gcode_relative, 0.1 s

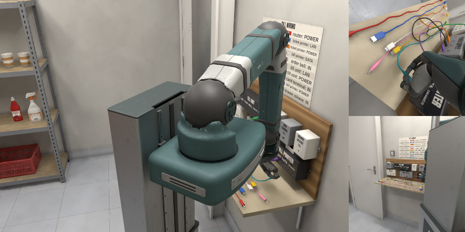R 108 472 941, 53 3 -85, -66 63 -40, 0, tips 17 36 106, 19 55 108, 6 44 63. Base. Camera 341 -522 1664, -53 74 -41, 82 57 -3

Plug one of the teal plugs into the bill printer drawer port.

G91 G1 X3.0 Y1.2 Z3.6 A-2.8 B-0.9 C2.0 S0.0
